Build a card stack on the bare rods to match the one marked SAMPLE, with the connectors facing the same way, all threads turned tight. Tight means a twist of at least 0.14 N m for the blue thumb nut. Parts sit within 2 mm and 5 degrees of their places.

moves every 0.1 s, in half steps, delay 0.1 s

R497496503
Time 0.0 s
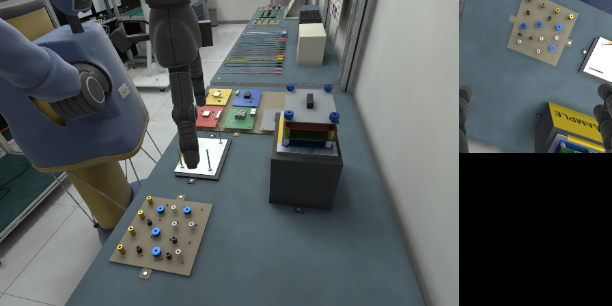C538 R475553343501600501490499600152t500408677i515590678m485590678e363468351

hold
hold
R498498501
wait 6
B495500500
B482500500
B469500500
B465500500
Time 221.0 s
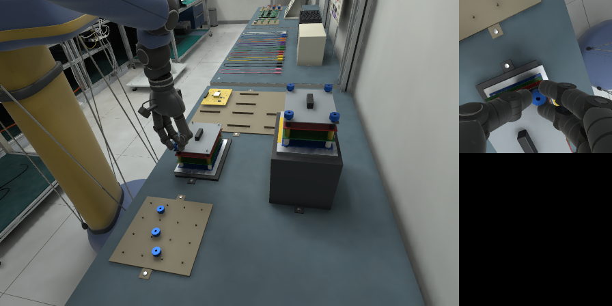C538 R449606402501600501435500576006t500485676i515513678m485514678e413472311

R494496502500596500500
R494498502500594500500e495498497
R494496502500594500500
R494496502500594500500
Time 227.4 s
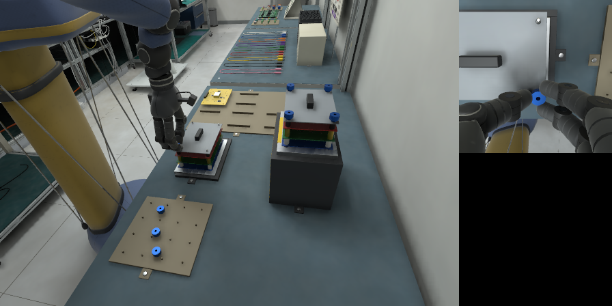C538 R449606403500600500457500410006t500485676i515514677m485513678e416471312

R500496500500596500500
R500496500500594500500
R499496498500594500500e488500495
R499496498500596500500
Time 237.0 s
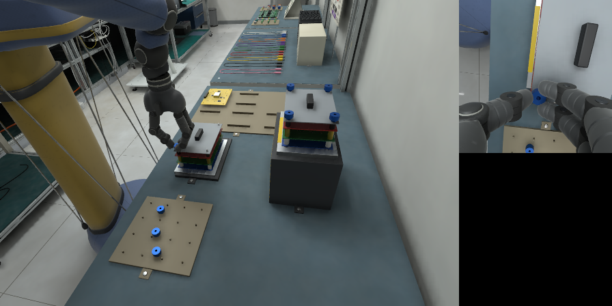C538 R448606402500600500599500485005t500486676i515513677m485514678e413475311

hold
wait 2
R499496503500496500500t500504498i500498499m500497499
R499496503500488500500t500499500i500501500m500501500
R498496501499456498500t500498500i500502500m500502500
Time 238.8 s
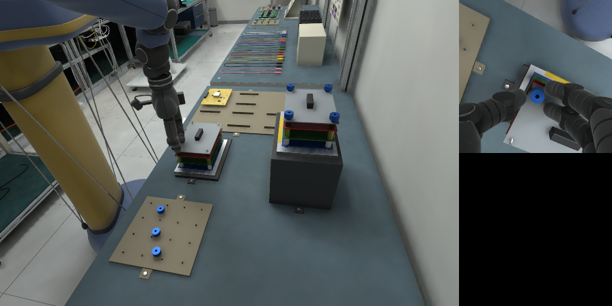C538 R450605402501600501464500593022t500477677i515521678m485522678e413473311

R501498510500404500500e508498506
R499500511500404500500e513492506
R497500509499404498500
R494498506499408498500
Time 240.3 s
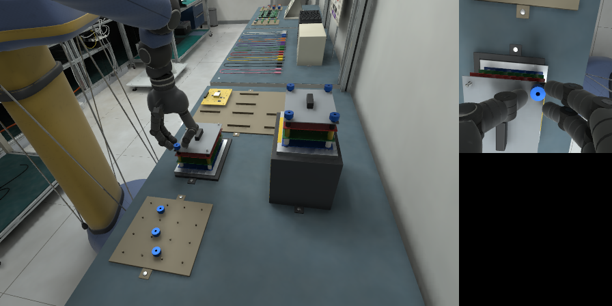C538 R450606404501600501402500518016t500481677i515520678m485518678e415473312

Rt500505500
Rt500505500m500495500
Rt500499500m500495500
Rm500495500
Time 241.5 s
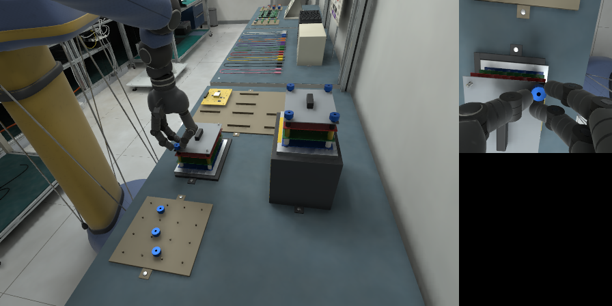C538 R450606404501600501402501518002t500486676i515519678m485503676e415473312

R499496503500504500500
R499496503500522500500i500478491
R500496500500542500500
R502496499500552500500t500524488
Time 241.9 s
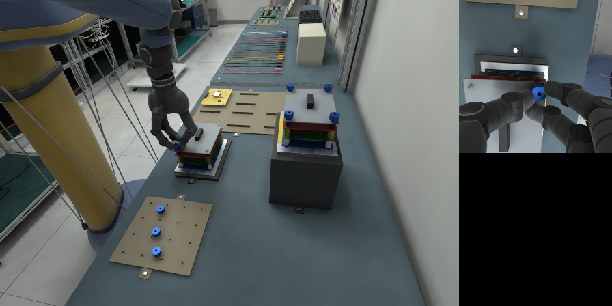C538 R450606404501600501404500530000t500488675i515519678m485497674e415473312

R502496499500552500500e494494496
R500496500500552500500
R500496500500552500500
R499498498498554501500
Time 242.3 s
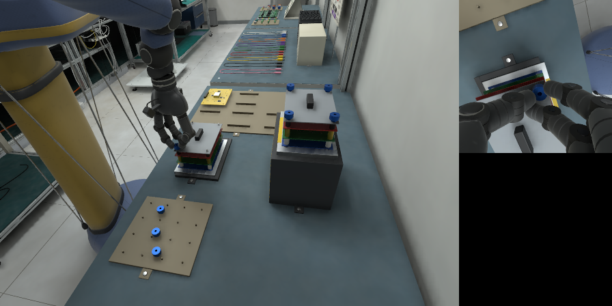C538 R451606403501600501423500564000t500489675i515519678m485498674e414473312

R499498498498554501500i500477490m500488494
R498496501500554500500
R497496499500554500500
R497498499500552500500e492494494
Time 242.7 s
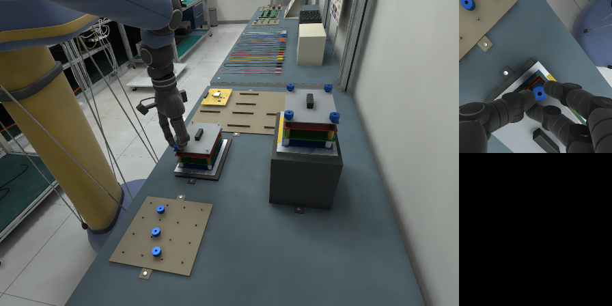C538 R451606402501600500455500589000t500489675i515519678m485498674e413473311

R497498499500548500500
R498496501500532500500
hold
hold
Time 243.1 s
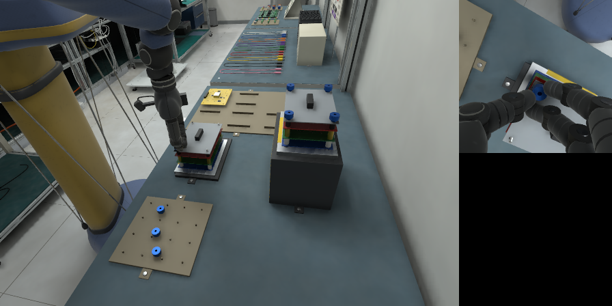C538 R451606401501600500482500598000t500489675i515519678m485498674e413473311

hold
R498498501499518498500
R496498499499538498500
R496496499500544500500
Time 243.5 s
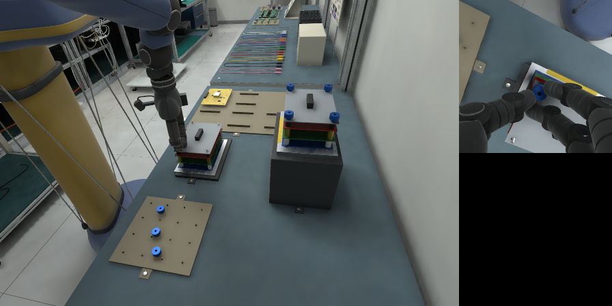C538 R451606401501600500491500600000t500489675i515519678m485498674e412473311

R496498499500544500500
R496498499500544500500
R496498499500542500500
R496498501500526500500
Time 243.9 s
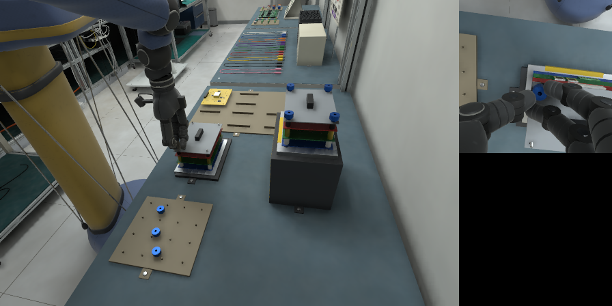C538 R450606401501600500523500597000t500489675i515519678m485498674e411474311

R498498501500510500500i500476489
hold
hold
Rt500512495i500487496m500494497
Rt500501500i500499500m500499500
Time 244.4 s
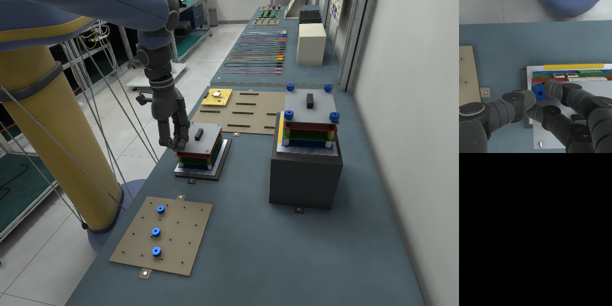C538 R450606401501600500530499595000t500489675i515519678m485498674e411474310

Rt500499500i500501500m500501500
Rt500498500i500502500m500503500
Rt500497499i500503499m500504499
Rt500492500i500507499m500514501
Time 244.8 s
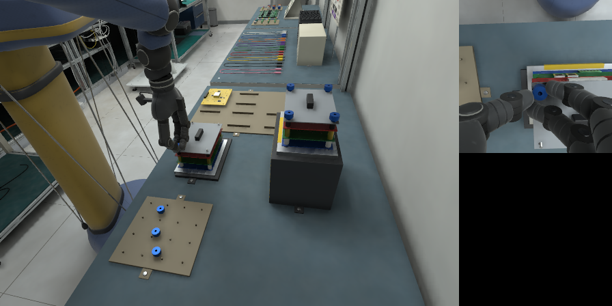C538 R450606400501600500530499595003t500486675i515523678m485500674e411474310

Rt500491501i500509500m500520503
R497496503m500518503
Rt500496501i500501501m500512503
Ri500496500
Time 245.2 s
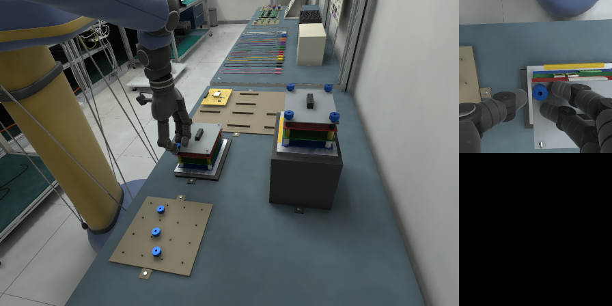C538 R450606401501600500531499595025t500477676i515530678m485520677e411474310

Ri500493500m500503501
Rt500499500i500494500
hold
hold
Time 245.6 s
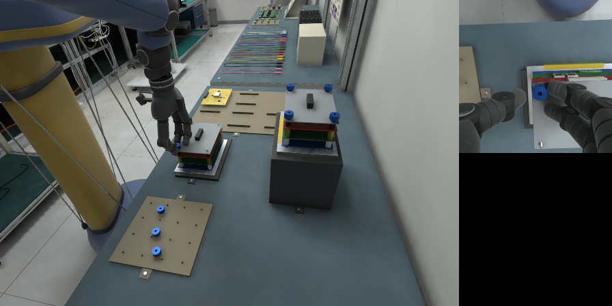C538 R450606401501600500531499595024t500476677i515524678m485522678e411474310

R498480494500494500500t500499500i500501500m500502500
R496466482500486500500i500501500
R493466452500464500500t500499500
R492476423500444500500
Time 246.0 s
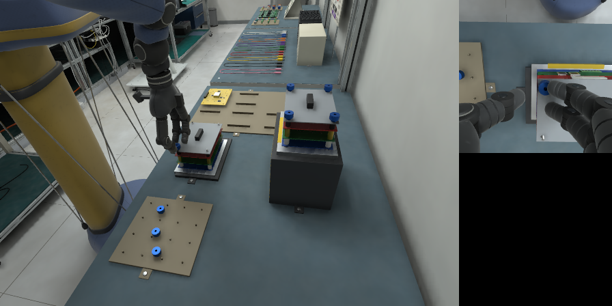C538 R450601395501600500517499599026t500475677i515524678m485524678e404471307

R491486408500436500500
R491492408500434500500
R492496412500434500500
R493498408500430500500
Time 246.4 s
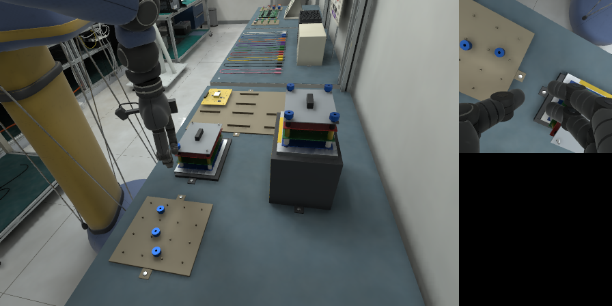C538 R448599375501600501468499595027t500475677i515524678m485524678e384466300

R493498408500432500500
R493496406498432501500
R491496408497432499500
R491498406499430498500
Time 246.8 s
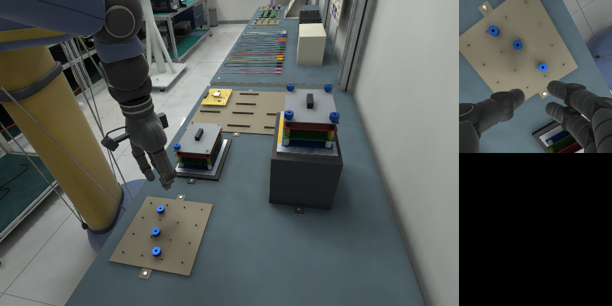C538 R447600354500600501425499567027t500475677i515524678m485524678e369463297

R491498406499430498500
R492510410500434500500
R492530416500438500500
R494550435497452499500
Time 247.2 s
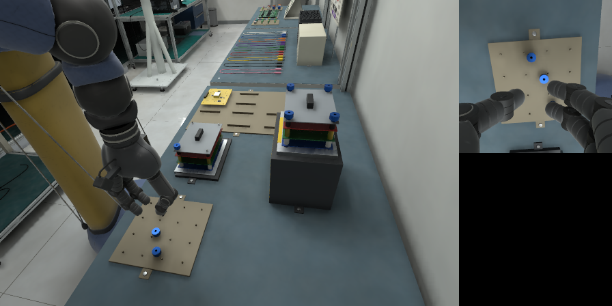C538 R446603334499600501403499522027t500475677i515524678m485524678e361460296

R496566461497470499500
R497566484499484498500e525518505
R498550494
R498528501
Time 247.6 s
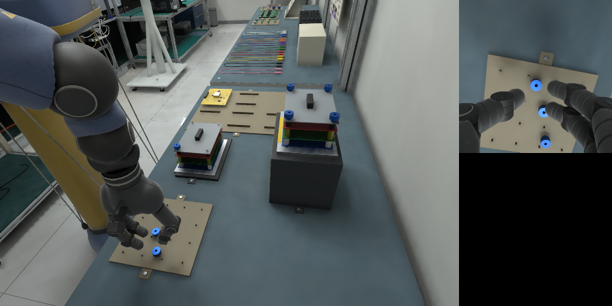C538 R446617328499600501400499508027t500475677i515524678m485524678e365463297

R497510503
hold
R497496503
hold
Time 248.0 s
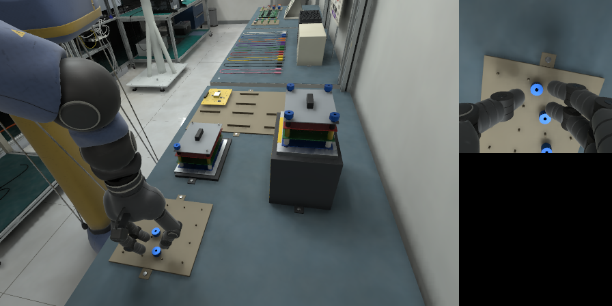C538 R445618328500600501400500508027t500475677i515524678m485524678e366463297

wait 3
R499496503
hold
hold
R499498503
R501506502
R500514500
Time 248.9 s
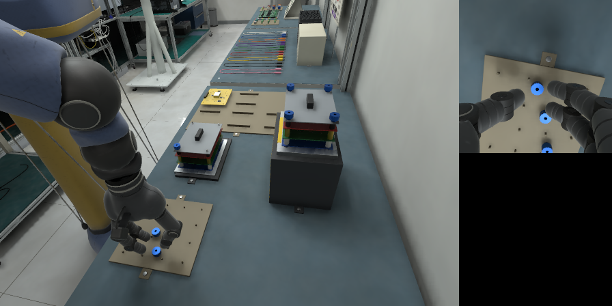C538 R446619328500600501400500508027t500475677i515524678m485524678e367463297

R500520500
R501526502
R498522501
R498516501
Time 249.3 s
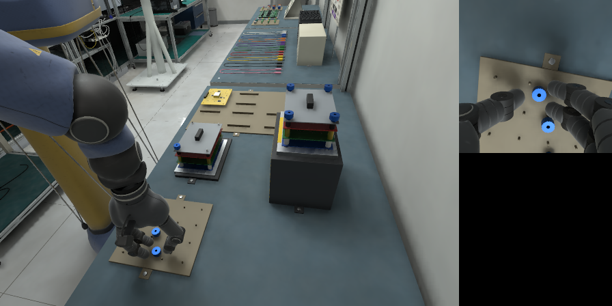C538 R446625328500600501400499508027t500475677i515524678m485524678e370465297

hold
hold
Rt500504500i500495500m500496500
Rt500505500i500494500m500495500
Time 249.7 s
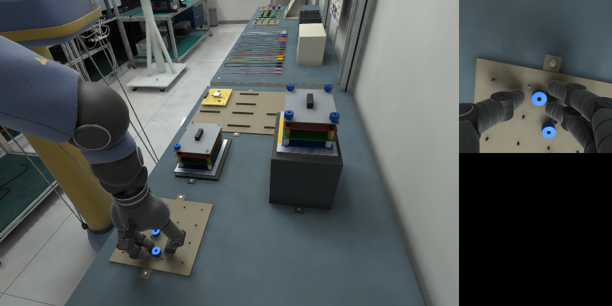C538 R446626328500600501400500508026t500475677i515524678m485524678e371465298

Rt500505500m500495500
Rt500505500i500494500m500495500
Rt500505500i500494500m500495500
Rt500505500i500494500m500495500
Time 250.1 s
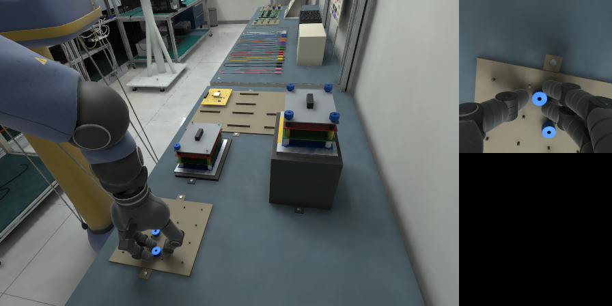C538 R446626328500600501400500508012t500482677i515516678m485518678e371465298

Rt500505500i500494500m500495500
Rt500500499i500499500m500494500
Rt500502499i500497499m500498499
Rt500505498i500495498m500497498
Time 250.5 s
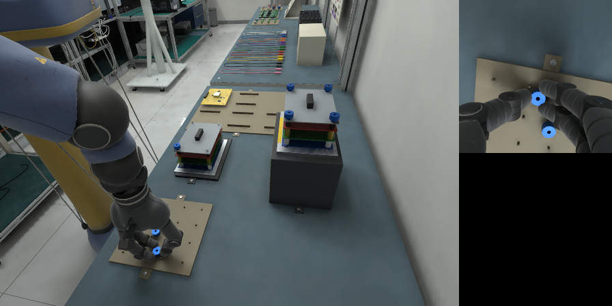C538 R446626328500600501400500508008t500483677i515514679m485514679e371465298

Rt500508497i500494497m500497497
Rt500506498i500496498m500497499
Rt500506498i500496498m500496499
hold
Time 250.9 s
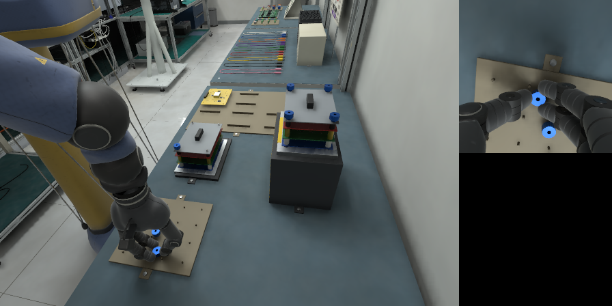C538 R446626328500600501400500508006t500485676i515513678m485515678e371465298

hold
R499480503i500495498
R499460503m500495498
R496440501t500506498
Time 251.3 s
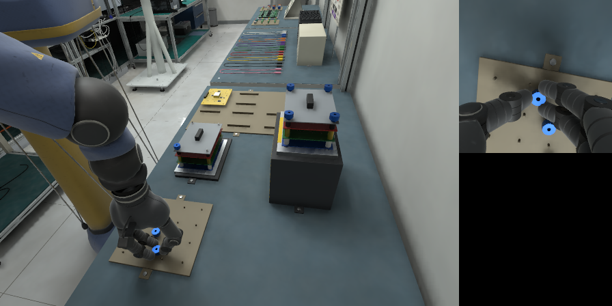C538 R446622328500600501400500508006t500485676i515513678m485514678e369464297

R497424505500498500500
R500418519500488500500t500507497i500494498m500495498
R503424535498476501500m500494498
R506438557499460503500
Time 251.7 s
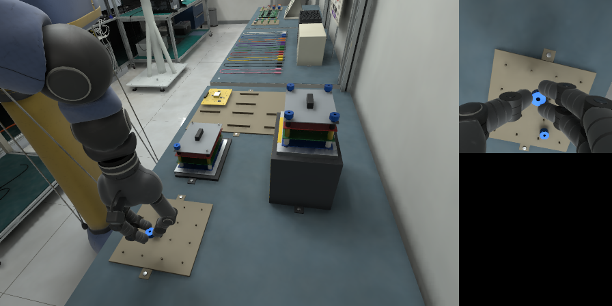C538 R446606331501600500400501499006t500485676i515513678m485514678e361461296

R507452580501444502500
R507470594501434502500
R507482601501428502500
R509490604501426502500
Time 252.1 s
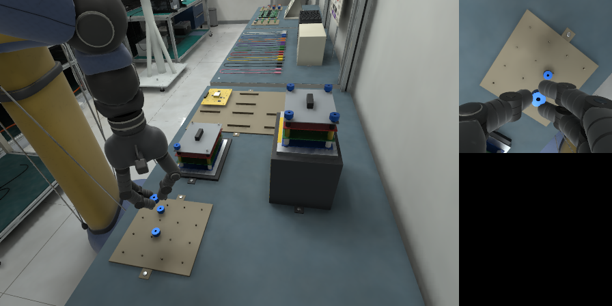C538 R448599350500600500411500454006t500485676i515513678m485514678e368462297

R510494608502424499500
R506498609502424499500
R506498609500422500500e581524518
R507496607501424502500e587522522
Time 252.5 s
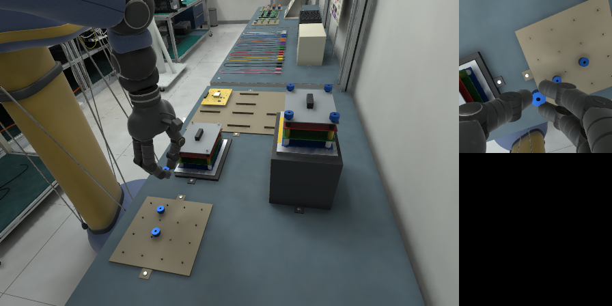C538 R450599374500600500452500412006t500485676i515513678m485514678e385468300

R509496606503424501500e586522527
R506498609503424501500e590524532
R507498607500424500500e596524538
R507496607500424500500
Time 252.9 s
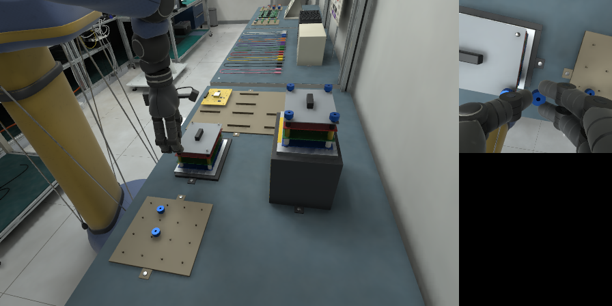C538 R452599397500600500509500400006t500485676i515513678m485514678e407473308

R507496607502424499500
R507498605502426499500
R506500603500428500500
R507500599501430502500e600504568
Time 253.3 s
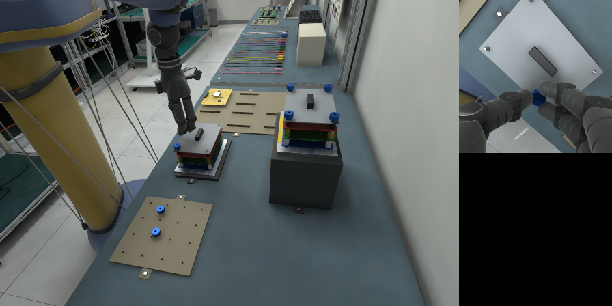C538 R454599419500600500561500420006t500485676i515513678m485514678e429480321

R507502592501436502500e596490570
R506506570502450499500e563496551
R500508546502468499500
R496504520500484500500
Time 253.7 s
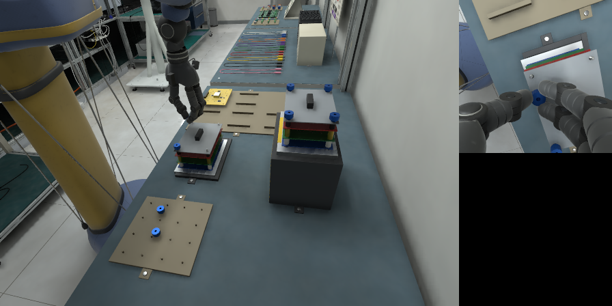C538 R455601435500600500586500449006t500485676i515513678m485514678e445479334

hold
R498498501
hold
R499498504
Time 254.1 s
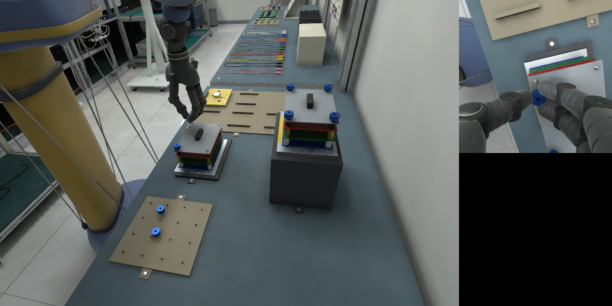C538 R455601435500600500587500451006t500485676i515513678m485514678e446480335

R500498506499500498500
R499500509
R497502509499500498500e506494506
R497502511499500498500e512488511
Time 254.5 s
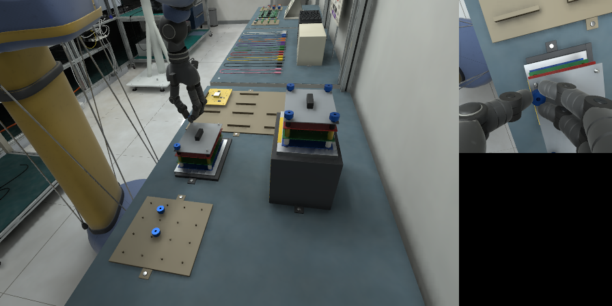C538 R455602437501600499587499451006t500485676i515513678m485514678e448479337

R500502513499500496500e514486512
R499502511e513488513
R498502507497500499500e508494506
R497506505
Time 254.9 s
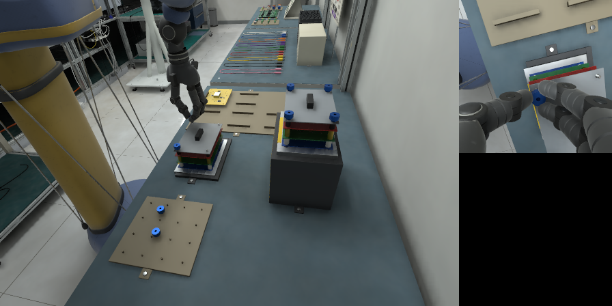C538 R456603438502600498587497451006t500485676i515513678m485514678e452477340

R497508503
R496508501
R499506503
R499506503
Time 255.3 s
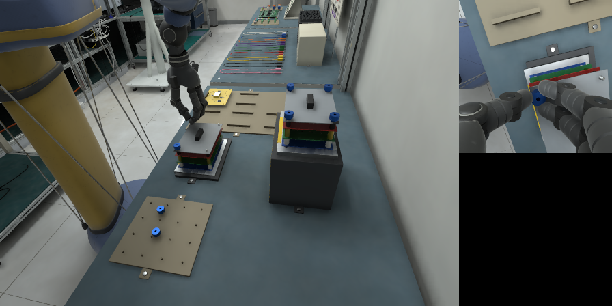C538 R455605438502600498587497451006t500485676i515513678m485514678e452478341

hold
hold
R499498503
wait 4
R499498503503510501500
R499498503505526503500
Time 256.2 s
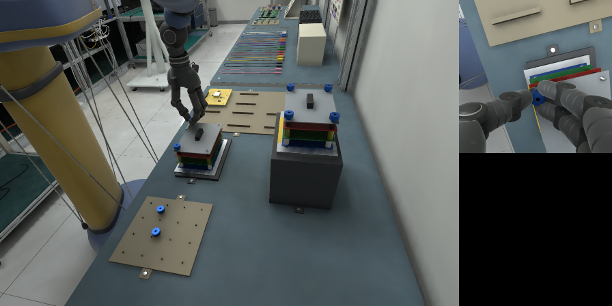C538 R455605439502600498587497450005t500485676i515512678m485514678e452479340

R499500503503556501500
R499500504500582500500
R501498504500594500500e492506494
R501498504500596500500
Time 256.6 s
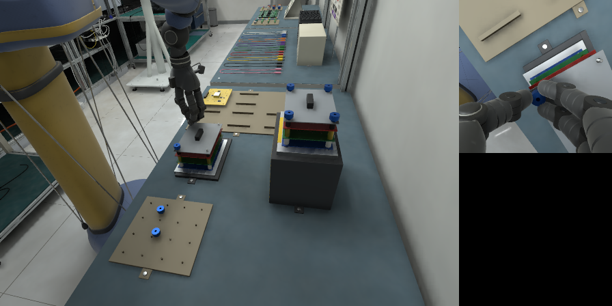C538 R456605439501600500555499416005t500485676i515512678m485514678e450480339

R501500504500596500500
R501498504499594498500e492504490
R501498502499594498500
R501500502500596500500
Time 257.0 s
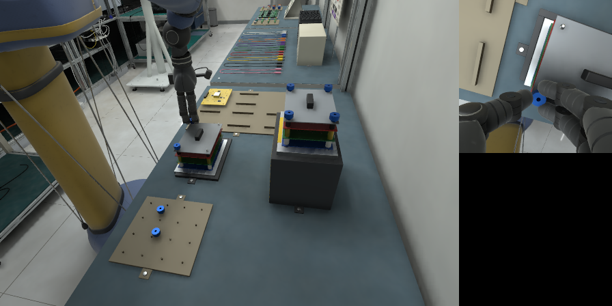C538 R456605439501600500485500401005t500485676i515512678m485514678e450482339

R501498502500594500500
R501498502500594500500e490502489
R501500502500594500500
R498498501499594498500
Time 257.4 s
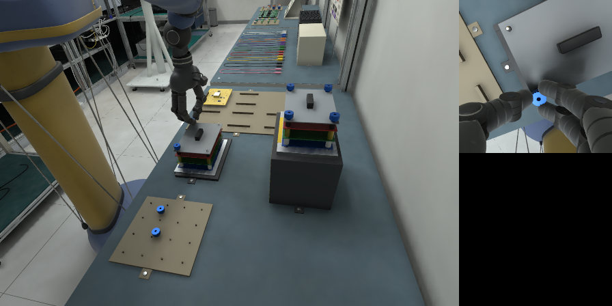C538 R457605438500600500424500435005t500485676i515513678m485514678e449483338

R498498501499596498500
R498498501500594500500e488504489
R498498501500594500500
R499498503500594500500
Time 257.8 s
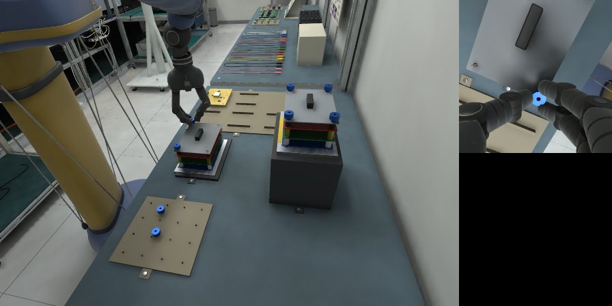C538 R457605438500600500400500501005t500485676i515513678m485514678e447484337

R499498503499596498500e491504490
R496498501499594498500
R497498503500596500500
R497498503502594499500e487506492
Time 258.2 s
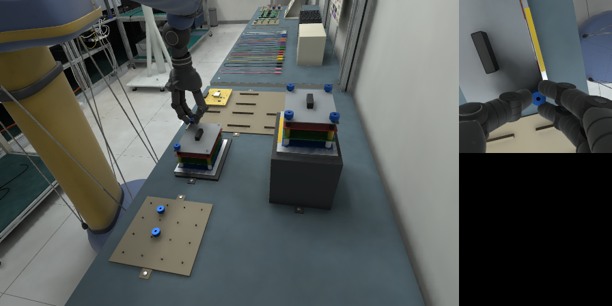C538 R457605437501600500426500567005t500485676i515512678m485514678e446486336

R497498503499594498500
R497498503500594500500
R497498503500596500500e491502490
R497498503500594500500
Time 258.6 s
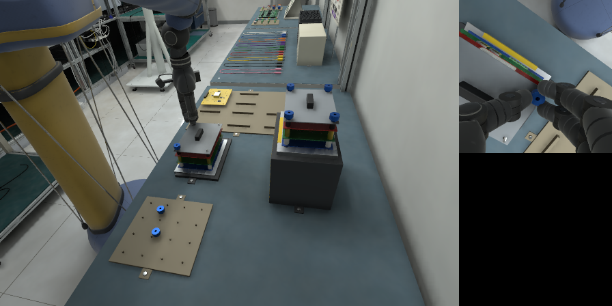C538 R456605437501600500488500599005t500484676i515512678m485513678e445487336

R497498503500594500500
R497498503499596498500
R497498503499594498500e494504496
R497498505500594500500
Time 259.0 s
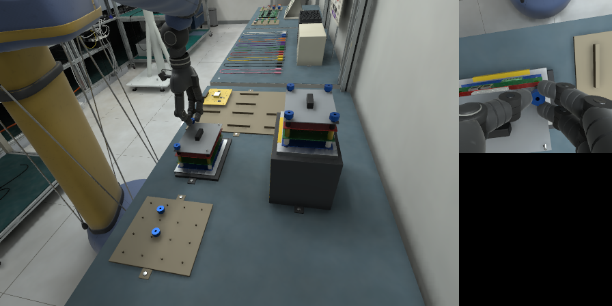C538 R456605437501600500556499583005t500484676i515512678m485513678e444489336

R497498505500596500500t500505498i500497499m500497499
R497498505500596500500t500501500i500499500m500499500
R497498505502590499500t500499500i500501500m500501500e492500494
R497498503500562500500t500498500i500503500m500503500
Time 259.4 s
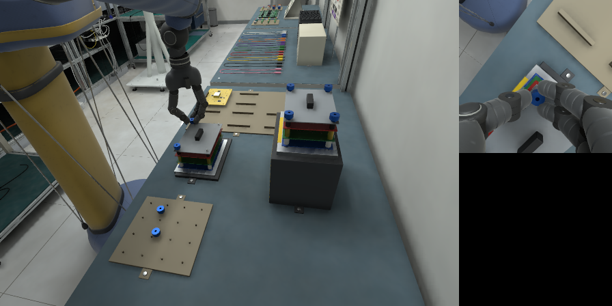C538 R455605438501600500597499526006t500483677i515512678m485513678e444490336

R497498503500526500500t500497500i500504500m500504500
hold
hold
Ri500503500m500501500
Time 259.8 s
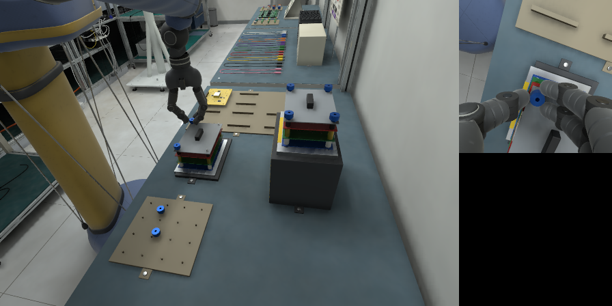C538 R455605438501600500600499506014t500480677i515517678m485518678e444490336

Rm500501500
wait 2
Ri500501500
hold
R496498501
hold
R498498501499484498500
R498496501499448498500
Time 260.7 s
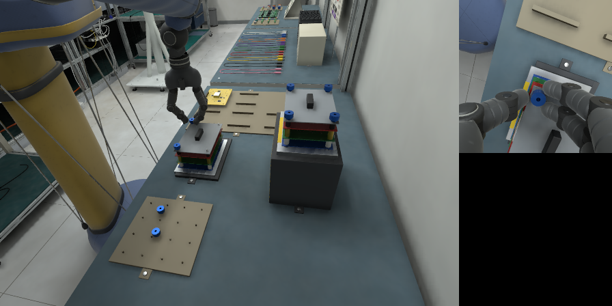C538 R455606438501600500599499511015t500480677i515519678m485518678e444490336

R498496501500418500500
R500496500500408500500e496488495
R500496500498406501500
R500494500498406501500
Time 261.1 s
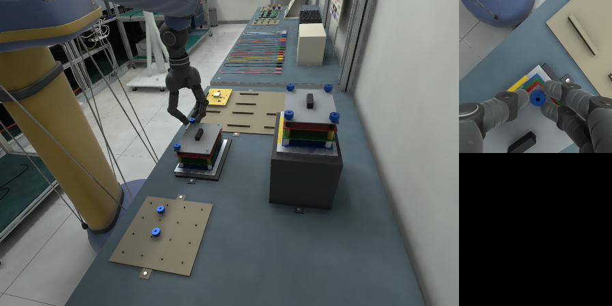C538 R456605438501600500572499570015t500480677i515519678m485518678e444488336

R500496500500406500500
R500496500500404500500e494494494
R500498500500404500500
R501498502500406500500e498488494
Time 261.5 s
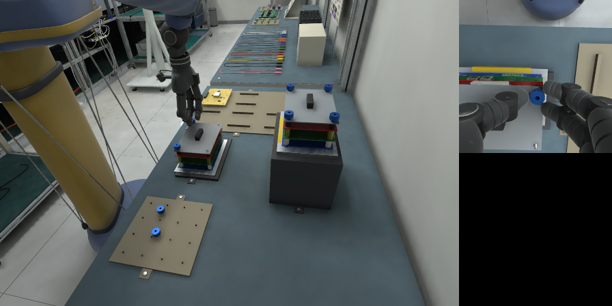C538 R456605437501600500508499600015t500480677i515519678m485518678e444488335

R501498502500404500500
R501496504499406498500
R501498504499406498500
R501498504500404500500e499492498
